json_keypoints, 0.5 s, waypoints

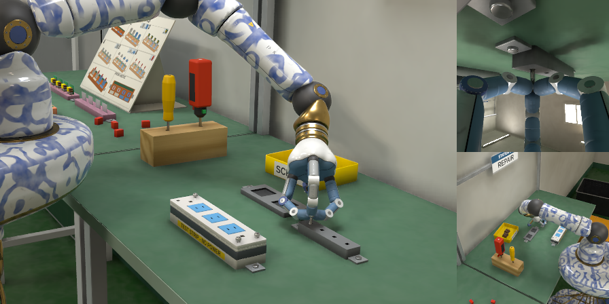R 303 -459 35, -66 -39 -64, 16 -91 39, 2, tips 0 -9 132, 7 5 132, -8 4 132. Base. Camera -674 -938 467, 80 53 -28, 56 -83 3
{"arm": {"points": [382.6, -412.5, 112.2, 301.2, -448.9, 31.2, 304.6, -469.1, 39.8], "thumb": [0.0, -9.2, 132.4], "index": [7.3, 5.2, 132.0], "middle": [-8.2, 4.1, 131.9]}, "base": [0.0, 0.0, 0.000]}

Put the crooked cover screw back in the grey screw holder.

{"arm": {"points": [391.9, -407.7, 113.8, 310.7, -445.1, 33.1, 313.8, -463.2, 40.9], "thumb": [0.0, -5.2, 129.7], "index": [1.7, 2.3, 127.9], "middle": [-1.3, 1.4, 127.5]}, "base": [0.1, 0.1, 0.000]}
